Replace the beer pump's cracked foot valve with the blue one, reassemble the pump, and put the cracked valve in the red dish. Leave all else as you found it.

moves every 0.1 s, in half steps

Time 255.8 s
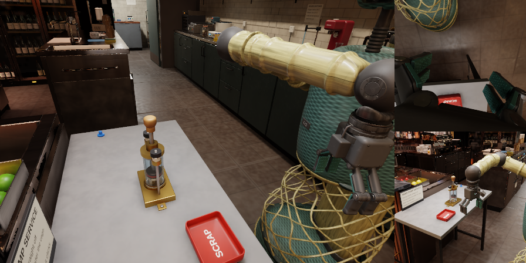C529 R578580339500600500499500400112e531523450

hold
R500486500
R500468500
R500442500502500502500
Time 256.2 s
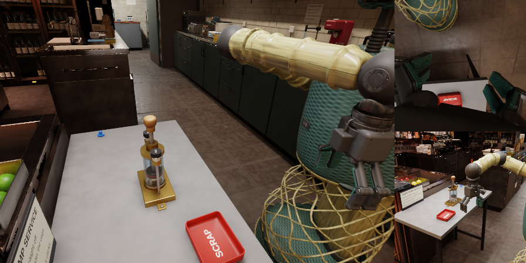C529 R578576339500600500499500400112e531522450

R500418500
R502402500500500500500
R500400500
R500402500e532430509
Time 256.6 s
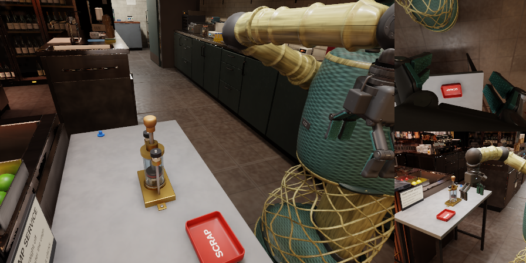C529 R578558340500600500499500400112e535513451

R500404500e551392518
R502418500e551400518
R502440500e532444509
R498470500
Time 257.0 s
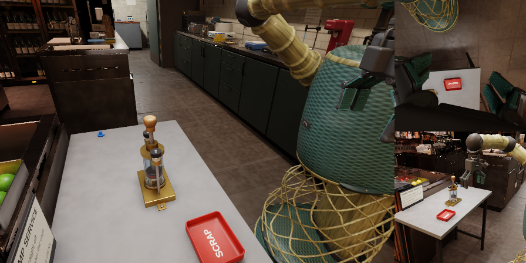C529 R578540340500600500500500400112e544495454

R498490500
R500498500
hold
hold
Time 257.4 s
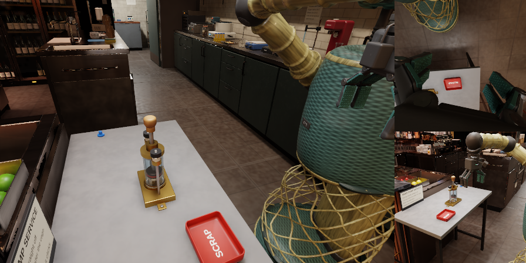C529 R578539339500600500500500400112e544494454

hold
R498502500500502502500
R490504500498504506500
R482508497498506508500
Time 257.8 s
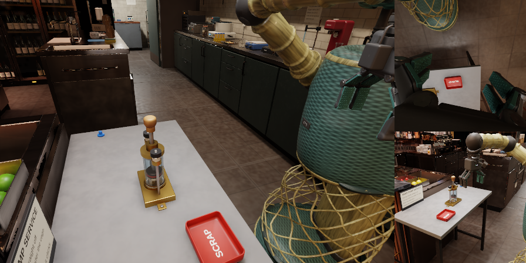C529 R576540339497600499498499400112e544494454

R476510499498508510500
R470512499496510514500
R464514499493512518500
R456514501493514522500
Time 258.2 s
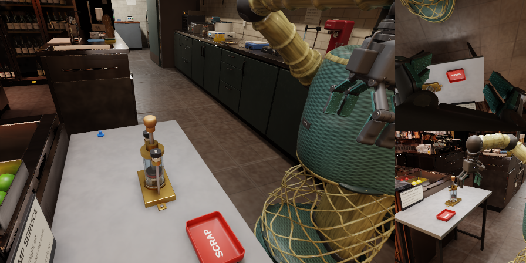C529 R569543339486599497490495401112e545491456

R448514500493516524500
R440514500491516526500
R432512504489516530500e517468523
R426510508487516532500e519464527
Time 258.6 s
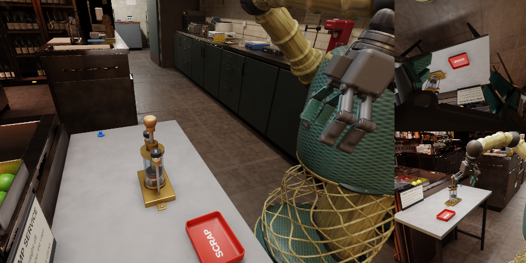C529 R555546339466594493479485403112e548486460

R422504512485516534500e521464527
R415500515483516535500e521462529
R409494519483516537500e525460531
R407488523483514537500e527460531
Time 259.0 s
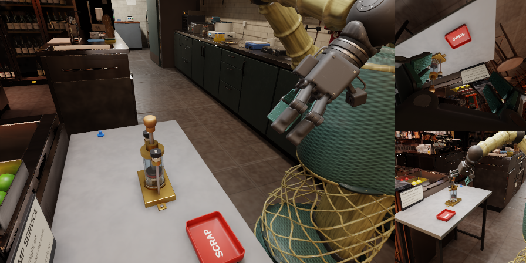C529 R537546343442581488474468409112e552478466

R407482527481510539500e529458533
R407474533481508541500e533454537
R409468537481506539500e537454539
R413462541481502537500e539456541
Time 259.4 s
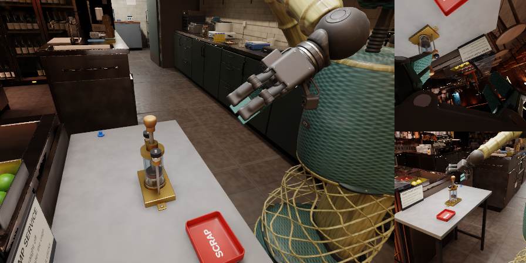C529 R517540350421559482481449416112e559469473

R416460547481498537500e543454543
R420458555483496537500e545454545
R428456560485494534500e547456546
R434460564487492530500e547460546
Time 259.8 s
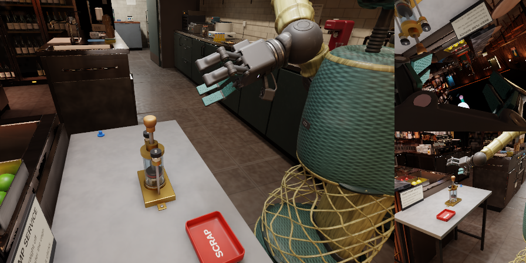C529 R500531362410534473499436423112e568460483

R440464570487490528500e547462548
R446472574489488524500e545466547
R449482580491488518500e541470547
R451494584494488514500e537476545
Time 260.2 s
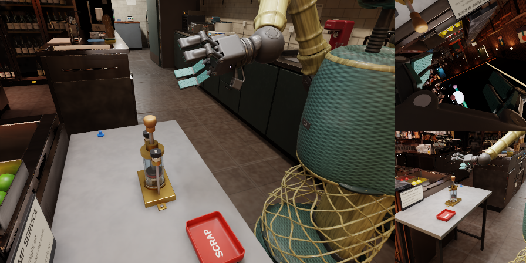C529 R489526378409517463516432429112e577453493

R449504590496488508500e531480545
R445518596498488500500e527484543
R435534602502488492500e521488541
R425548602509490482500e511494532
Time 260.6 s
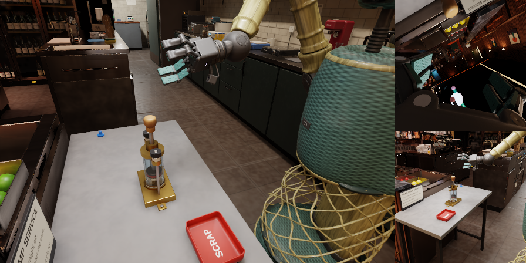C529 R476532399413518454522431431112e582450503

R421552590515492476500e503498520
R423546578517496475500e498502508
R430540572517498473500e496502502
R436534572517496473500e496502498
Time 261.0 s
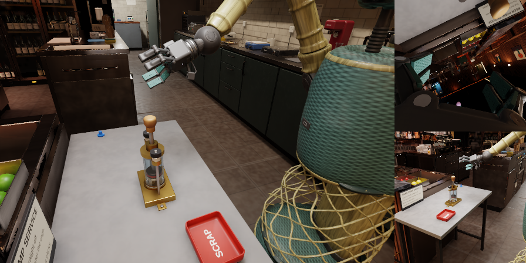C529 R461541414419537454514436425112e581450507

R440530574517496473500e494504496
R448528576517498473500
R453524579515498472500
R461520583515498474500
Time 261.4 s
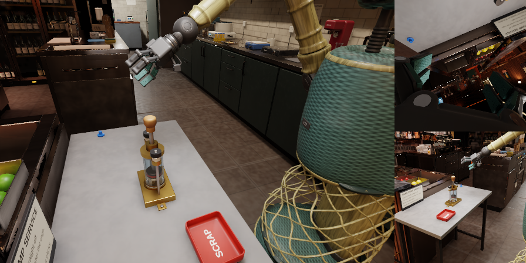C529 R449548433432560457503444417112e579452508

R467518587515498474500
R473514587515500472500
R479510587515500474500
R485506588515500474500
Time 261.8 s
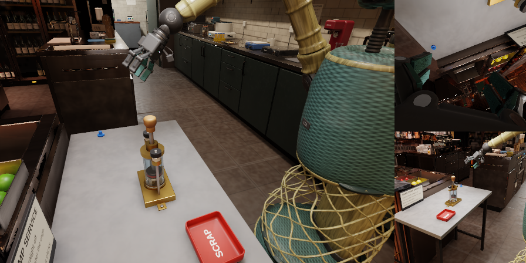C529 R443551453445576464494453412112e577453508

R489502590513500474500
R493500588513500474500
R499496586513500476500e492504494
R503492582513502476500e494502490
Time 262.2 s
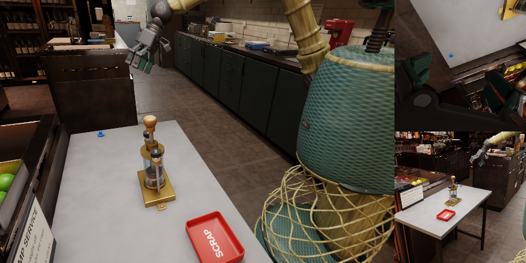C529 R442550472461587471486463408112e575454509

R508490578511502478500e492504492
R510490576511502478500
R510488574513500478500
R512486572515500480500
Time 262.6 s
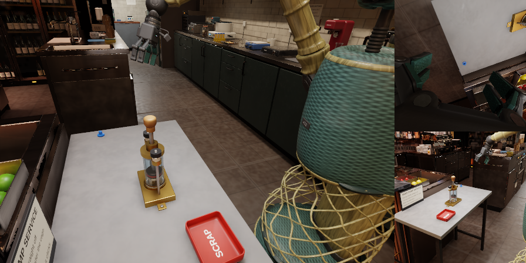C529 R444548489475594479480474406112e573455508

R512488566515502482500e490506486
R514486562515502482500e491506484
R512486556515500482500e488506486
R512484552513500484500e488506488
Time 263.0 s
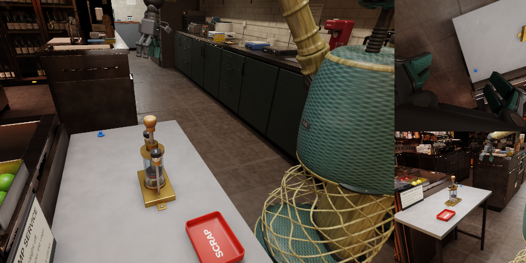C529 R447545502487599488477486404112e571456506

R512486548512500486500
R513486540512502488500
R511486536510502490500
R511486530508500490500
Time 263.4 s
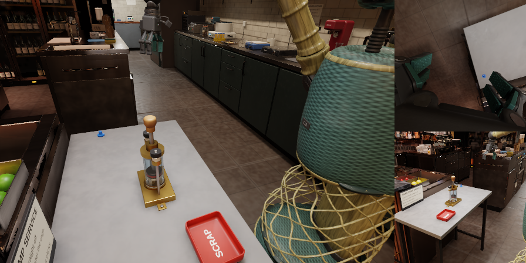C529 R450542511495600496476495403112e570457505

R509488524506500492500
R505492518506502494500
R506494512504502494500
R504496508502500496500
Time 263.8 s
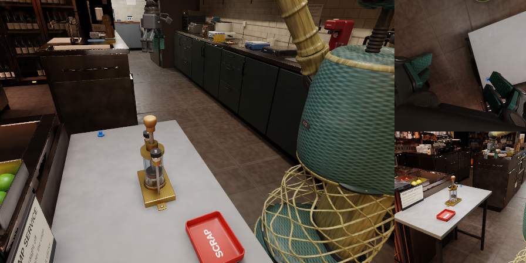C529 R451540515500600499475499403112e569458504

hold
hold
hold
hold
hold
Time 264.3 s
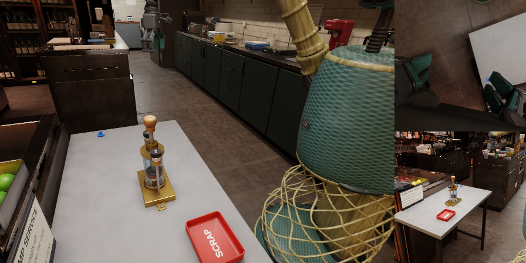C529 R451540516500600500475500403112e569458505

B499500504
B498500514
B495500528
R498498494502500500500 B493500541
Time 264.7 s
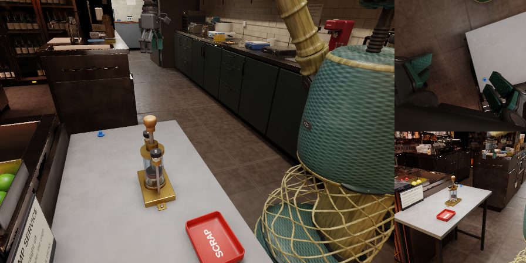C529 R449540507500600499479499402112e568458501

R500498492 B491500552
B490499561
R500500498 B489499569
B488499573
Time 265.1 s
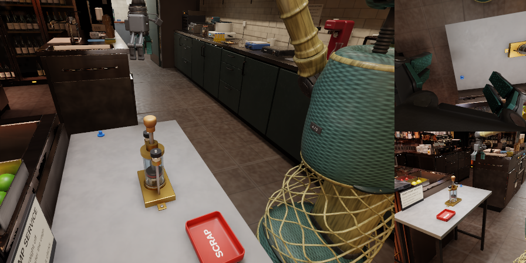C529 R446540474500600500494500400112e563458483

R500500498 B487499576
R502498498 B487499576
B487499573
B488499568
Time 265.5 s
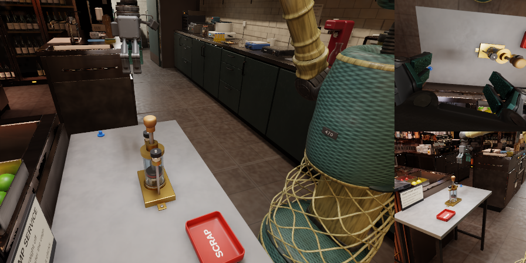C529 R452540420500600500519500402112e563458461

B490499561
B491499551
R500500502 B493500540
R500500506 B495500529
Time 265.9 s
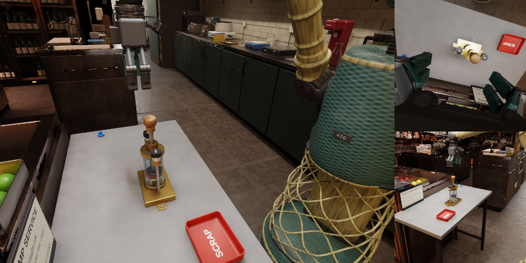C529 R463540388500600501534501406112e566458445

B498500516
R498500504
hold
hold
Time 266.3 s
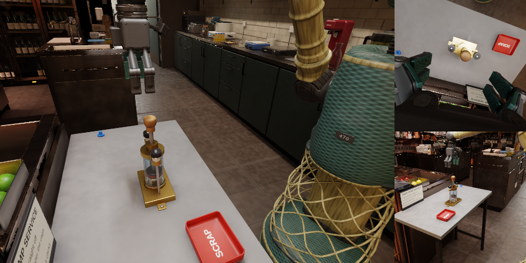C529 R465540383500600500537500407112e566458443

hold
hold
hold
R508518498500500500460
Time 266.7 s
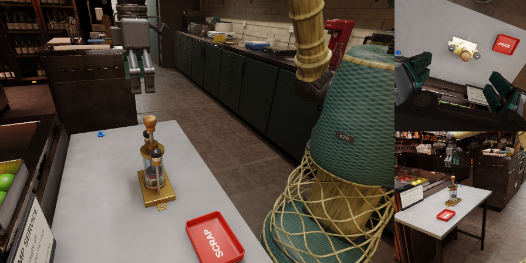C529 R465540383500600500537500407112e566458443

R516538497500500500460
R522558495500500500460
R524570493500500500468
R518572495
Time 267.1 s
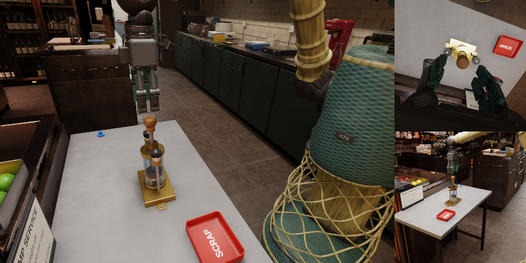C529 R469552382500600500537500407058e567458442

R510564496
R504548500
R502534502
R500518500
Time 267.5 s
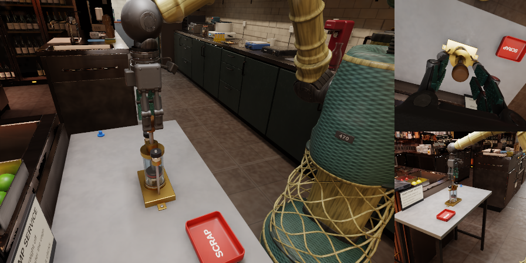C529 R470563382500600500537500407058e565460440

R500508498500500500460
R500502500500500500460
R500502500500500500460
R500500500500500500463
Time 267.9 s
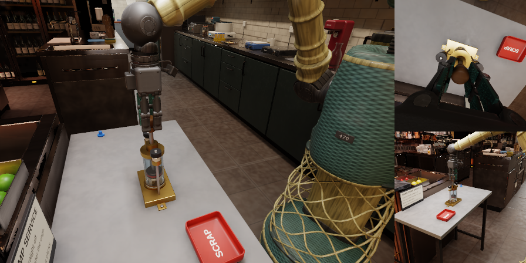C529 R470564382500600500537500407030e565460440

hold
hold
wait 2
R500482500
R500462500
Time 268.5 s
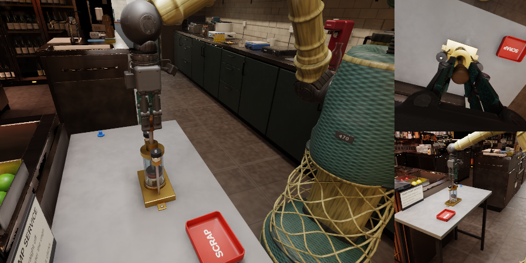C529 R470562382501600500537500407029e565460440

R502444500
R502438500
R502442500
R502452500
